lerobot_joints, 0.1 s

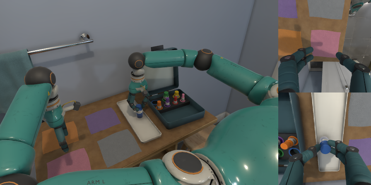R joints 133 31 -76 73 99 -95 -11, 550 58 71, 1 0 -100, 13 99 0, 18, tips 0 -18 145, 12 16 146, -12 18 147. L joints 120 104 -65 101 -73 104 -157, 472 419 140, 0 1 -100, -99 11 0, 59, tips 0 39 145, 12 -38 147, -12 -38 146. Torso joints 267. Camera -40 427 593, 71 -45 -54, -56 -83 -5
{"right_j1.pos": 133.4, "right_j2.pos": 31.2, "right_j3.pos": -75.6, "right_j4.pos": 72.8, "right_j5.pos": 99.0, "right_j6.pos": -94.9, "right_j7.pos": -10.9, "right_grip.pos": 14, "right_thumb_x.pos": 0.0, "right_thumb_y.pos": -17.8, "right_thumb_z.pos": 145.1, "right_index_x.pos": 11.5, "right_index_y.pos": 15.6, "right_index_z.pos": 146.0, "right_middle_x.pos": -11.5, "right_middle_y.pos": 18.4, "right_middle_z.pos": 147.1, "left_j1.pos": 119.5, "left_j2.pos": 103.9, "left_j3.pos": -65.3, "left_j4.pos": 101.4, "left_j5.pos": -73.1, "left_j6.pos": 104.4, "left_j7.pos": -157.3, "left_grip.pos": 47, "left_thumb_x.pos": 0.0, "left_thumb_y.pos": 38.8, "left_thumb_z.pos": 145.2, "left_index_x.pos": 11.5, "left_index_y.pos": -37.6, "left_index_z.pos": 146.6, "left_middle_x.pos": -11.5, "left_middle_y.pos": -37.6, "left_middle_z.pos": 146.3, "t1.pos": 266.9}

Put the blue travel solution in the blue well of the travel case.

{"right_j1.pos": 134.5, "right_j2.pos": 31.3, "right_j3.pos": -76.4, "right_j4.pos": 72.4, "right_j5.pos": 100.1, "right_j6.pos": -94.8, "right_j7.pos": -11.2, "right_grip.pos": 2, "right_thumb_x.pos": 0.0, "right_thumb_y.pos": -5.7, "right_thumb_z.pos": 140.9, "right_index_x.pos": 11.5, "right_index_y.pos": 6.1, "right_index_z.pos": 142.6, "right_middle_x.pos": -11.5, "right_middle_y.pos": 6.4, "right_middle_z.pos": 143.0, "left_j1.pos": 119.6, "left_j2.pos": 104.0, "left_j3.pos": -65.2, "left_j4.pos": 101.4, "left_j5.pos": -73.1, "left_j6.pos": 104.5, "left_j7.pos": -157.3, "left_grip.pos": 47, "left_thumb_x.pos": 0.0, "left_thumb_y.pos": 39.1, "left_thumb_z.pos": 145.2, "left_index_x.pos": 11.5, "left_index_y.pos": -37.7, "left_index_z.pos": 146.7, "left_middle_x.pos": -11.5, "left_middle_y.pos": -38.0, "left_middle_z.pos": 146.3, "t1.pos": 266.6}
